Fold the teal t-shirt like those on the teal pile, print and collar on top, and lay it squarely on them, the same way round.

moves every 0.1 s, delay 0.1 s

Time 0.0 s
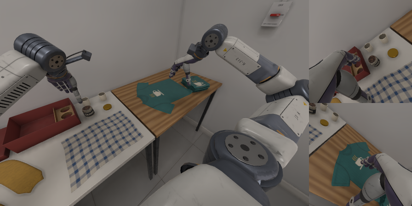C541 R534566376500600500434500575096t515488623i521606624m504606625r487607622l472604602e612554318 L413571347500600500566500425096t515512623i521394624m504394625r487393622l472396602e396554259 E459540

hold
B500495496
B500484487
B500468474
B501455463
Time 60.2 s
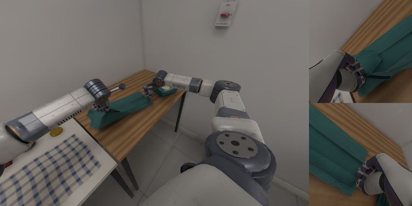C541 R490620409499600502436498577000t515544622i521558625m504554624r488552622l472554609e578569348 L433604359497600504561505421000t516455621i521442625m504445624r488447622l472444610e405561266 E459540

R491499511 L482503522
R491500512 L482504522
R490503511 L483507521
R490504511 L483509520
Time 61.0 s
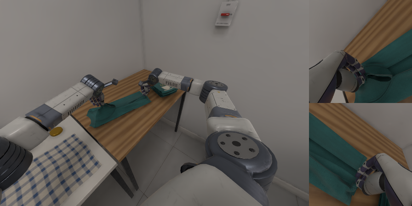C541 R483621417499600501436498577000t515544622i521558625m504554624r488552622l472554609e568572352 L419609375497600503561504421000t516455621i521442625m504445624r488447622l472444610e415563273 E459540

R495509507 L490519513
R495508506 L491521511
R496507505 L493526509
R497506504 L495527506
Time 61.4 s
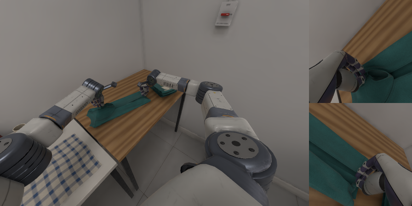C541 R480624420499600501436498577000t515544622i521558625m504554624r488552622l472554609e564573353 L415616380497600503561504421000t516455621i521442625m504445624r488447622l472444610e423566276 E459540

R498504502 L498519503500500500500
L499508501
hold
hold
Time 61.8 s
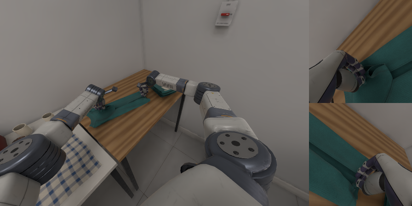C541 R479626421499600502436498577000t515544622i521558625m504554624r488552622l472554609e563574353 L414624382498600503561504421000t516455621i521442625m504445624r488447622l472444610e428570277 E459540

hold
hold
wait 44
R499501502 L499503502501500501500
R498503503 L497505504502500502500
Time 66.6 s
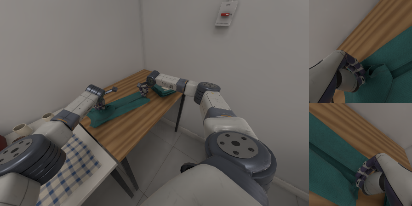C541 R480626421499600502436498577000t515544622i521558625m504554624r488552622l472554609e563574353 L413624382497600503561504421000t515455621i521442625m504445624r488447622l472444610e428570278 E459540

R497504503 L497507504503500502500
R497503503 L498505503
L499503502502500501500
R499500501
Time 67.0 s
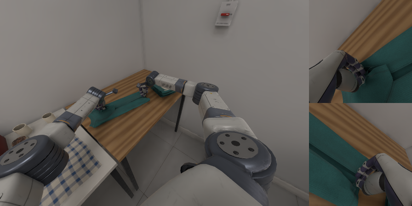C541 R478627422499600502436498577000t515544622i521558625m504554624r488552622l472554609e561575353 L412626384495600506561508421000t515455621i521442625m504445624r488447622l472444610e429571278 E459540

hold
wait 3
Rt501509497 Lt501493498
R499500501t501502499i500495498m500501500r500503500l500503500 L499500500501500501500t501494498i499507498
R499500502t500493502i500500499m500505501r500507500l500506500 L498500501502500502500t501498499i500505498m500499500r500498500l500499500
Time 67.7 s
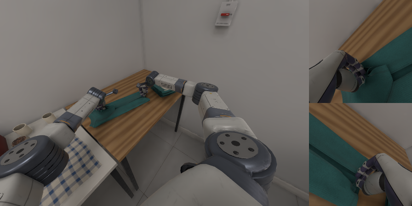C541 R478627423499600502436498577000t515544622i521558625m504554624r488552622l472554609e561575354 L412626384494600507561509421000t515455621i521441625m504445624r488447622l472444610e429571278 E459540

R498500502t499487502i500505500m500508501r500511500l500509500 L498501502502500502500t500508502i500499500m500495501r499493500l500494500
R497500503t499485503i500507501m500508501r500509500 L498501503502500501500t500515503i500496500m500492501r500491500l499492500
R497500504t500489501i500507501m500506500r500507500l500507500 L498500503502500501500t500516503i500494501m500492501r500491500l501494499
R497499504i500505500m500505500r500505500l500507500 L498499503502500501500t500512502i500493501m500493501r500492500l500493500
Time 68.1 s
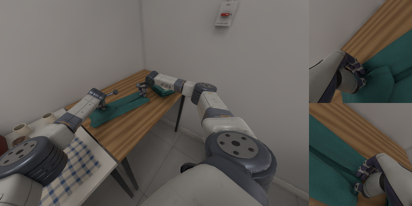C541 R477627424499600502436498577017t515531624i521563625m504563625r488562621l472563609e559575354 L411626385492599510561513421010t515464624i521439625m504439625r488439621l472438610e428572277 E459540

R496499505 L498499503502500502500i500496500r500495500l500494500
R495497505t500499500 L497498504502500502500m500498500
R496495505 L497496504502500502500t500501500
R497491503 L497492503502500501500
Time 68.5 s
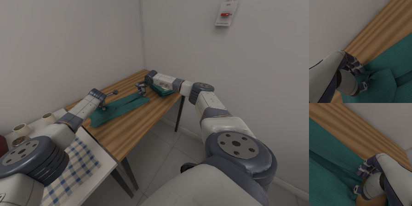C541 R476626426499600502436498577024t515528624i521566625m504566625r488566621l472569609e557575354 L410626386490599513560516422024t515473625i521434625m504434625r488433622l472431609e429572278 E459540

R498487502 L499487502502500501500e494491498
R499482500 L499483500502500501500
R500477499 L500479499502500502500
R502475497 L502477496502500502500
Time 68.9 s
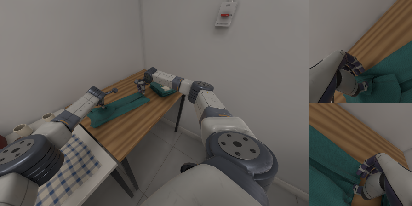C541 R475621426499600502436498577024t515527624i521566625m504567625r488566621l472569609e556574355 L410621387488598516560520422024t515473625i521434625m504434625r488433622l472431609e427570277 E459540

R504475495 L505475495502500502500
R507476493 L506476492502500501500
R507478492 L507478492502500501500
R505486494 L504486494
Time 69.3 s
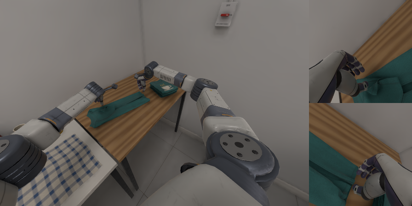C541 R477611424499600502436498577024t515527624i521566625m504567625r488566621l472569609e558570355 L411611385486597519559523423024t515473625i521434625m504434625r488433622l472431609e420566275 E459540

hold
hold
hold
L501500500
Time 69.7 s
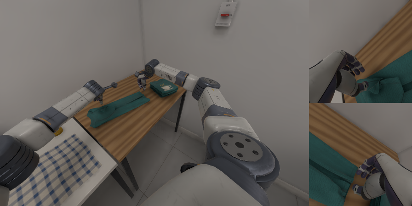C541 R478609423499600502436498577024t515527624i521566625m504567625r488566621l472569609e560569355 L412609384485597519559524423024t515473625i521434625m504434625r488433622l472431609e417564273 E459540

hold
hold
R500500500
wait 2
R495499491500497500500t500498500i500502500m500502500r500502500l500502500 L496499498501504500500t500502500i500498500m500498500r500498500l500498500
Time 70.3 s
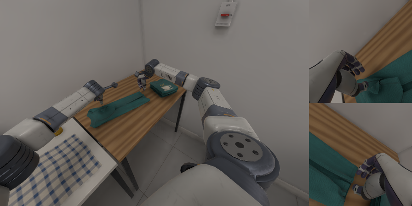C541 R478609423499600502436498577024t515527624i521566625m504567625r488566621l472569609e560569355 L412609384485597519559524423024t515473625i521434625m504434625r488433622l472431609e417564273 E459540

R488500482500494500500t500496500i500504500m500504500r500504500l500504500e503499499 L491499496501508500500t500504500i500496500m500496500r500496500l500496500
R482500474501492501500e505497499 L485499493501512501500
R479500470501491501500t500496500i500504500m500504500r500504500l500504500e502499500 L483499492501514501500t500504500i500495500m500496500r500496500l500496500
R479500467501490501500t500497500r500503500 L482498492501515501500i500497500
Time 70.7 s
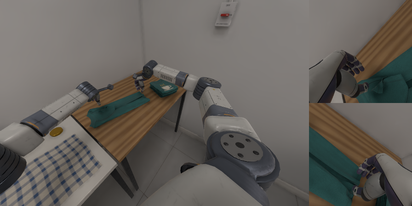C541 R473609416498600503430497571031t515524624i521570625m504570625r488570621l472573609e561569354 L409608382487597522550525417031t515476625i521431625m504430625r488429622l472427609e411565270 E459540

R479501468501489501500t500496500i500504500m500503500r500504500l500504500 L484498492502515500500t500504500i500496500m500496500r500496500l500496500e475499482
R481500472500491501500 L485498493502513500500
R484500477500492501500m500502500 L487499494501511500500
R490500486 L492499497
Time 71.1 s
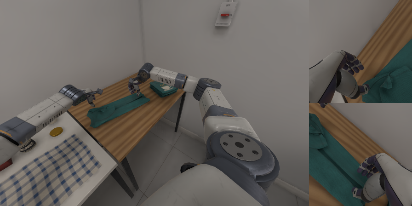C541 R465609404496600503421495561039t515520624i521574625m504573625r488574622l472577609e562569354 L402608379491596526533528410039t515480625i521426625m504426625r488425622l472423609e401565263 E459540

hold
hold
hold
R500500500
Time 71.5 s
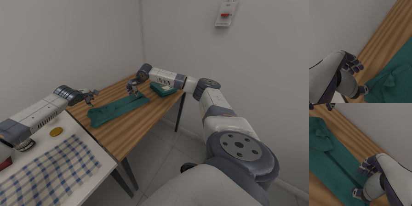C541 R463609401496600503420495559040t515520624i521574625m504574625r488575622l472577609e561570354 L401607379492596526529528408040t515480625i521426625m504425625r488425622l472423609e399565261 E459540

R499500500 L499500499
R497500499500499500500 L498500499 B500500499
R495500499 L496500497 B500500497
R493500498500499500500 L494501496500499500500 B500500494
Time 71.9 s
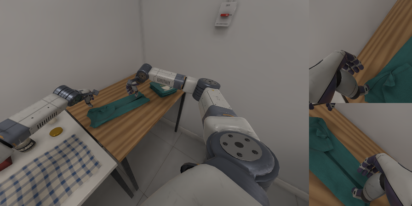C541 R463609401496600503419495559040t515520624i521574625m504574625r488575622l472577609e561570354 L401607378492596526530528409040t515480625i521426625m504425625r488425622l472423609e399565261 E459540

R490500498500499500500 L492501494 B500500492
R488500497500498500500 L490500493500498500500 B500500491
R486500496500497500500 L487500491500497500500 B500500490
R484500495500497500500 L486500490500497500500 B500500488
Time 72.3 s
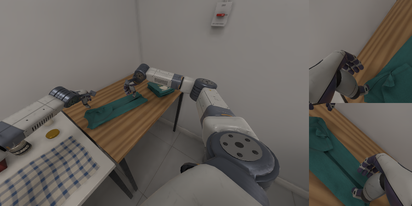C541 R459609400496600503418495557040t515520624i521574625m504574625r488575622l472577609e557570355 L397607376491596526531528409040t515480625i521426625m504425625r488425622l472423609e397565259 E459540

R481499494500497500500 L484500488500497500500 B500500487
R479499494500497500500 L483500486500497500500 B500500485
R478500493500497500500 L481500485500497500500 B500500484
R477500492500496500500 L480500484500496500500e487497484 B500500482
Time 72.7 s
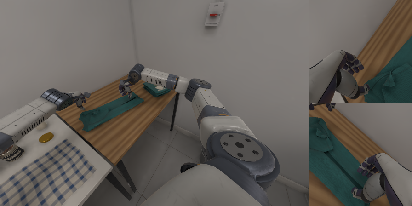C541 R451609398496600503416495553040t515520624i521574625m504574625r488575622l472577609e551571356 L391607371490596526535528411040t515480625i521426625m504425625r488425622l472423609e393565254 E459540

R475500491500496500500 L479500482500496500500e486496483 B500500481
R473500490500496500500 L478500481500495500500 B500500480
R472501489500495500500e477499501 L477500480500495500500 B500500479
R471500488500495500500e477498500 L476500479500495500500 B500500478
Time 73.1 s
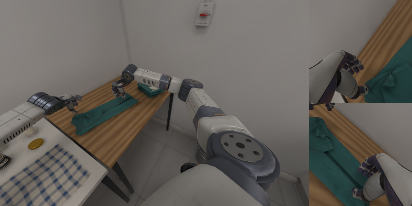C541 R441609394496600502413495549040t515520624i521574625m504574625r488575622l472577609e542572357 L382607364488596525541528413040t515480625i521426625m504425625r488425622l472423609e387564247 E459540

R471500487500495500500e475497500 L476500477500495500500 B500500477
R470500486500495500500e475501498 L477500476499495500500 B500500477
R470500485500495500500e474500498 L476500475499495500500 B500500477
R470500485500495500500 L476500475500495500500 B500500476
